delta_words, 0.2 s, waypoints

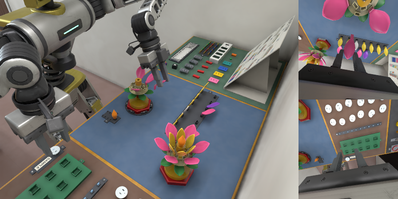R -209 396 296, 0 100 0, -57 0 -82, 38. L 54 448 610, 34 90 -26, 60 0 80, 30. Base. Camera 633, 1 66 75, 100 -1 0

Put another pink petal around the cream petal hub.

R right 0 L left 33 down 10 away 24 tipaway 0 close 2
